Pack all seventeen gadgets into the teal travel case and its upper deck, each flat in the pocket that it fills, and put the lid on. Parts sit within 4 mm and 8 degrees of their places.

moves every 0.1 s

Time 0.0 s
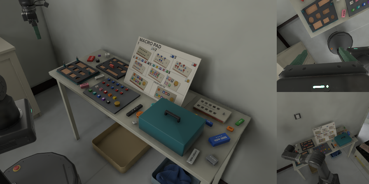C539 R354613524500600500546500411110e339518440

R500499499
B502497502
B507490508
B515480517
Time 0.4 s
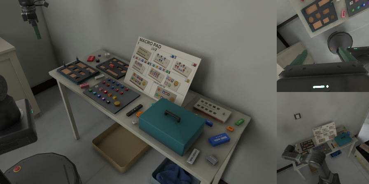C539 R355613523500600500548500412110e341518439

B523471526
B529463533
B534456538
B538451542
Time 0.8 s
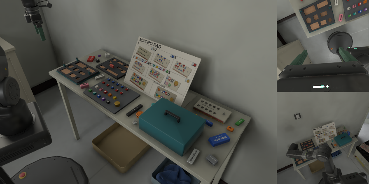C539 R362613517500600500556500417110e355518433

B540449544
B541449545
B540450544
R501500500 B537453542
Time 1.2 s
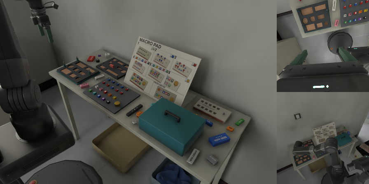C539 R373613510500600500567500425110e377518426

B532458537
B527465531
B521473523
B514482515
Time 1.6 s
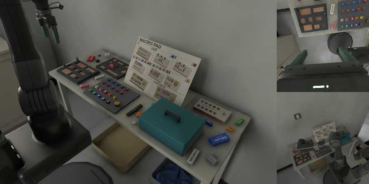C539 R381613507500600500573500431110e393518423

B506492507
hold
hold
hold
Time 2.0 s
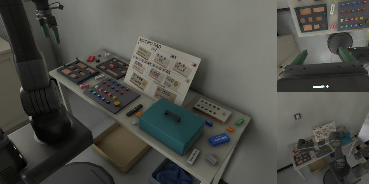C539 R381613506500600500573500432110e395518422

hold
R505506499500501500500
R508515498500503500500
R514527497500505500500
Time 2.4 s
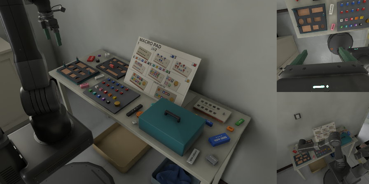C539 R383618506500600500571500430110e395519423

R518535497500506500460
R522542497500508500460
R523546496500509500460
R524548496501509500500
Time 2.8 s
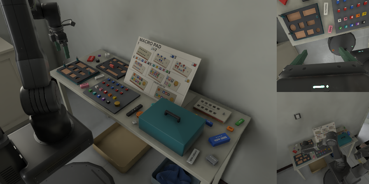C539 R392636505500600499562500422105e395521431

R524547496501508500500
R525547496500508500460
R525547496500509500468
R524546496500509500500
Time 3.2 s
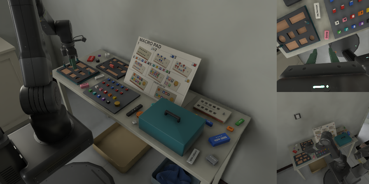C539 R402657504500600499552500414040e396526444

R522544497501508500500
R519539497501507500500
R516533497500505499500
R512527497500504499500
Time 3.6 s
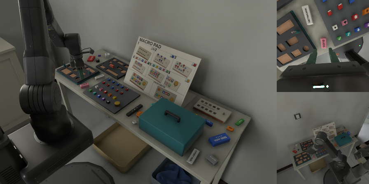C539 R410673503500600499544499410040e398534457

R508521498501503500500
R504514499
R502508499
R501504499
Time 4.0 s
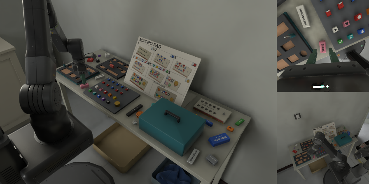C539 R412679503500600500542500409040e399538463

R500501499
hold
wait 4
R500498498
hold
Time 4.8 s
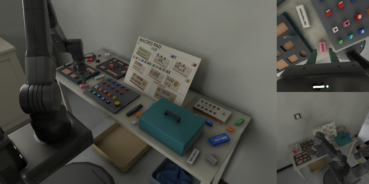C539 R411679503500600500542500409040e399538463

hold
hold
R501504499
R501509499500499500500
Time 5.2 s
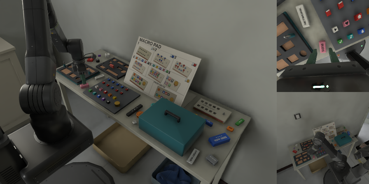C539 R411680503500600500542500409040e399538463

R501513499
R501514499500499500500
R501512499
R501509499
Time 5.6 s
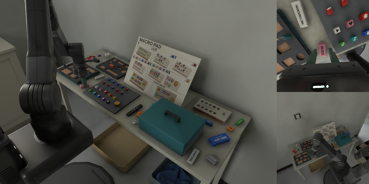C539 R412685503500600500543500410040e398542468

R500506499
R500503499
R500501499
hold
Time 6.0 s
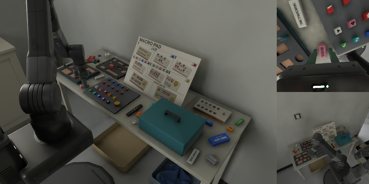C539 R412687503500600500543500410040e398543470

R500500499500500500460
hold
hold
hold
hold
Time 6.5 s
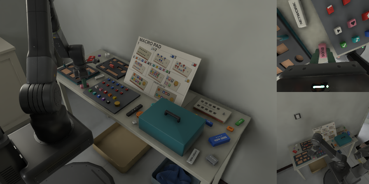C539 R412688503500600500543500410025e398543470

hold
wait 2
R500491499
R500482501500502500500
R498477506500507500500
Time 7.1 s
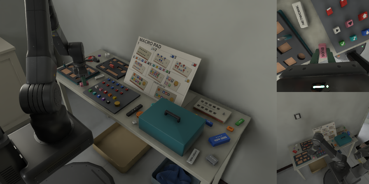C539 R412683503500600500541500409025e398541467

R496477512500513500500
R495482517500517500500
R495487518500519500500
R494492519500520500500
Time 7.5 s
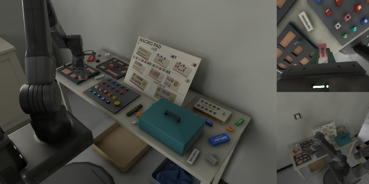C539 R409676511500600500516500401025e398538464

R494494519500519500500
R494496519501519500500
R495497518501519500500
R495498518500519500500
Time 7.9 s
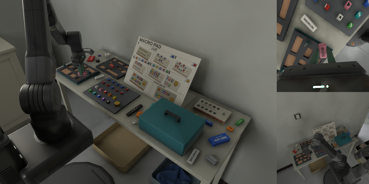C539 R407675519500600500488500401025e397540466

R494498519500520500500
R494499519501520500500
R494500518501519500500
R494500518500519500500
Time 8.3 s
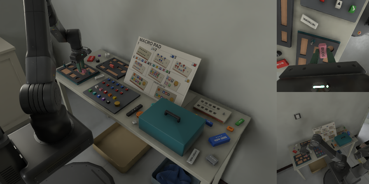C539 R404675528500600500460500408025e395543469

R495500518500518500500
R495502516501516500500
R496503513501514500500
R497504510500512500500
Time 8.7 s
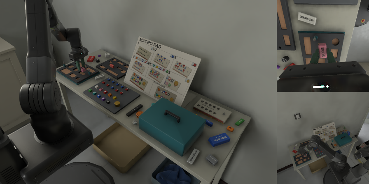C539 R402676534500600500440500420025e394547473

R497504509500509500500
R498505505500506500500
R499505502
R500502500501501500500
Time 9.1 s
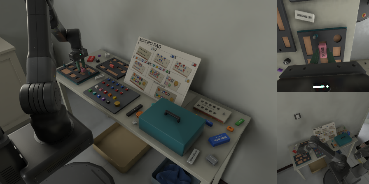C539 R401679537500600500434500425025e393550476

hold
hold
hold
R500505500500501500500
R499511501
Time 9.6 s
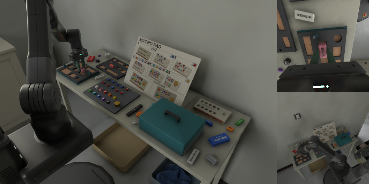C539 R401679537500600500433500426025e393551476

R499513500
R499509499
R500506499
R500505500
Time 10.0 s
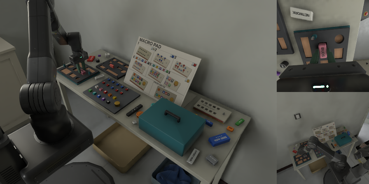C539 R401684537500600500433500426025e393553479

R500503500
hold
hold
R500500499500501500510
R500500499500501500507
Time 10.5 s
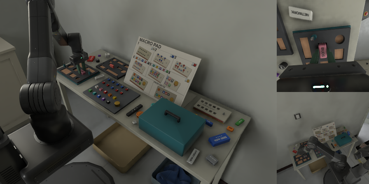C539 R401685537500600500433500426025e393554479

hold
hold
R500498499
R501491500
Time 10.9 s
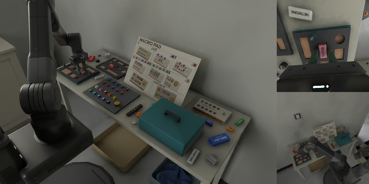C539 R401685537500600500432500426032e393554479

R501484501500499500500
R505479509500496500500
R509478519500493500510
R514482531500489500500
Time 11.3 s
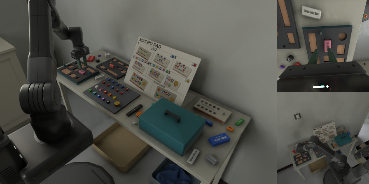C539 R404676543500600500438500421032e394552478

R517489540500486500500
R520497545500484500500
R520501545500484500500
R520504543500484500500
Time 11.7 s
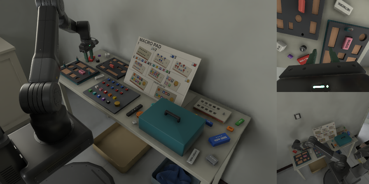C539 R412675563500600499458499409042e399562486

R518505541501485500500
R516506535501488500500
R513506529501490500500
R510507523501492500500
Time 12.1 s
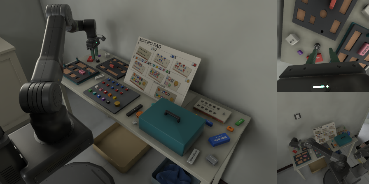C539 R418678577500600500475500403042e403577495

R508508516501494500500
R505508509500496500500
R502506503
hold
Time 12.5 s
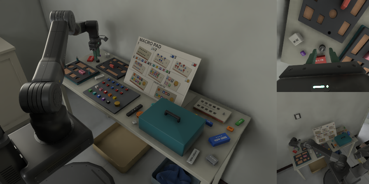C539 R420682581500600499479499402042e404585498

R500499499501500500500
hold
R500499499
R500500499
R500505501
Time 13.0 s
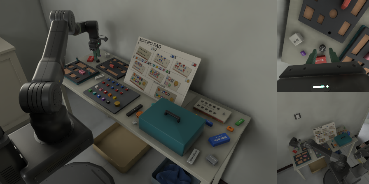C539 R420682581500600500479500402042e404585498

R500511502
R500513501
R500510499
R500507498
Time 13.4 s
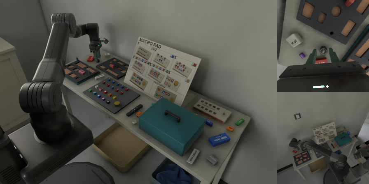C539 R420687582500600500479500402042e404589499

R500505498
R500502499
hold
hold
R500498499500500500460
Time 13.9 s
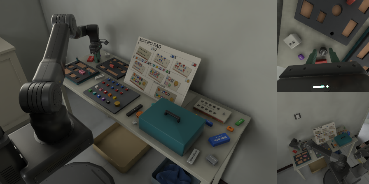C539 R420688582500600500479500402042e404590500

R500499499500500500460
R500500499500500500460
R500499499500500500468
R500499499
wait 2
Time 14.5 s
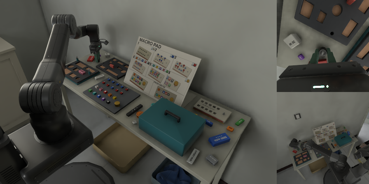C539 R420689582500600499479499402027e404590500

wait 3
R500491498
R499483496501499500500
R495476486501495500500
R491475473500491500500
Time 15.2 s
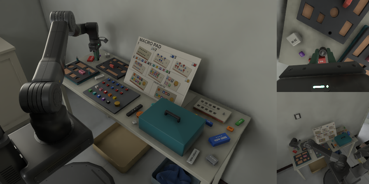C539 R419683580500600500482500402027e404584497

R486478461500486500500
R483485453499483500500
R482492449499482500500
R482496448499482500500
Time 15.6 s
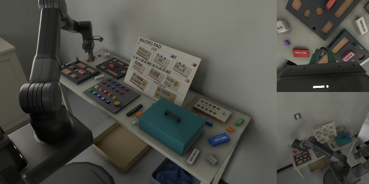C539 R412677562500600500506500400027e400564487

R482498448500482500500
R481498448500481500500
R482499449499482500500
R483500452499483500500
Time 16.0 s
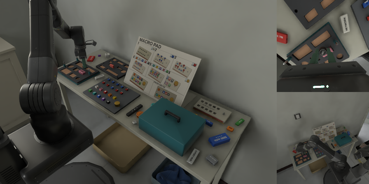C539 R405676540500600500532500405027e395550476

R485501457500485500500
R487502463500487501500
R490503471499490501500
R492504478499492500500
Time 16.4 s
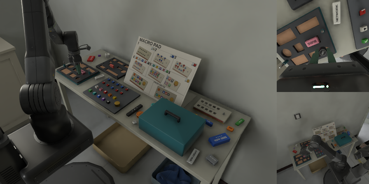C539 R399677524500600500550500414027e392544470

R495505486500495500500
R498505492500498500500
R499503496500499500500
hold
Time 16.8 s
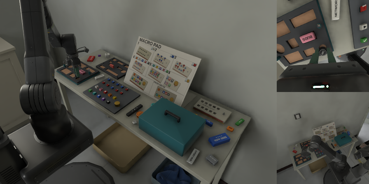C539 R398680520500600500555500416027e391544469

hold
hold
R501505499
R501511499
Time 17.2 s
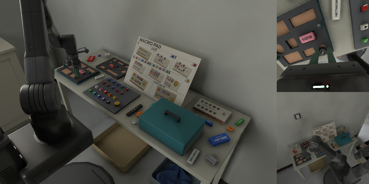C539 R398681520500600500555500416027e391544470

R500512499
R500508499
R500506499
R500505499
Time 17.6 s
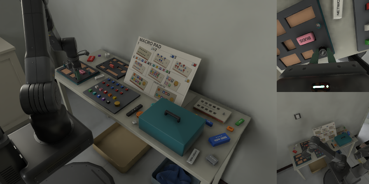C539 R398685520500600500555500416027e390547472

R500502499
hold
R500501499
hold
hold
R500499499
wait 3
R500499499500500500510
R500499499500500500507
hold
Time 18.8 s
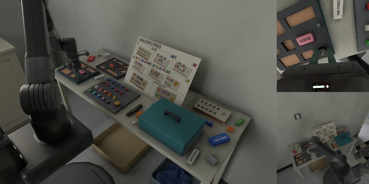C539 R398685520500600500555500416030e390547473

hold
R500497499
R501489498
R505482495500499500500
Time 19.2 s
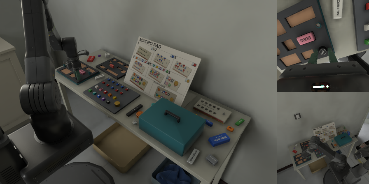C539 R398683520500600500555500416034e390546471

R515477487500496500500
R526477478500492500518
R535483470500489500500
R541491465500488500500
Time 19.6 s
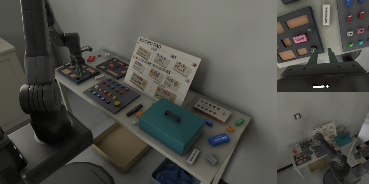C539 R408675512500600500563500423034e397538463

R543497463500487500500
R544500463500487500500
R544501464500487500500
R544502463500487499500
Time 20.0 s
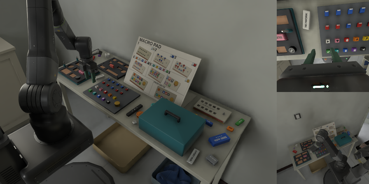C539 R426675497499600500577501436052e408534458

R543501463500487499500
R543501463500487499500
R544502463499487500500
R544502463499487500500
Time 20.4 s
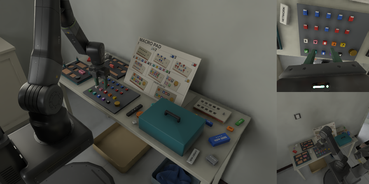C539 R445675481499600500588501452052e421532453

R544501464500487499500
R544501464500487499500
R544501463500487499500
R544502463500487499500
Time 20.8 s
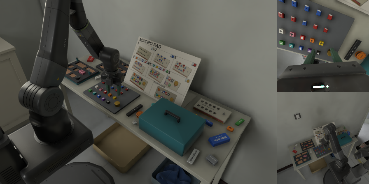C539 R464676466499600500595501470052e434532447

R544502463500487499500
R543502464499487499500
R542502465499487499500
R541502467499488499500
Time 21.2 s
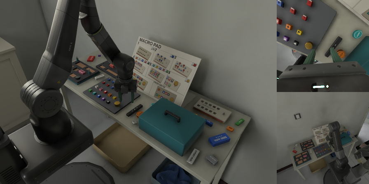C539 R482677451500600500599500489052e448533439

R537503470500490500500
R530504475500491500500
R523506480499493499500
R517506486499495499500
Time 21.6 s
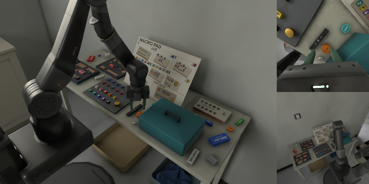C539 R495679440499600500600501502052e458536433

R510506492500497499500
R504505496
hold
hold
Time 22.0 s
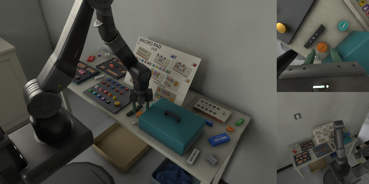C539 R498681438500600500600500505052e461538433

hold
R500499500
hold
R499504501
R497511502
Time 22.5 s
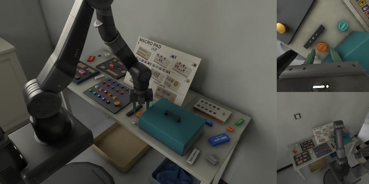C539 R499682438500600500600500505052e461539433

R498513502
R498512501
R499508500500499500500
R499506499
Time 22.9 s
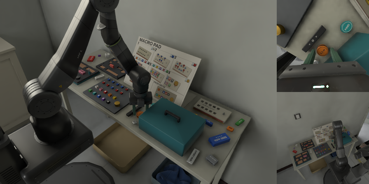C539 R498687439500600500600500506052e464542436

R499503499500500500500
hold
R499499500
R500499500500500500460
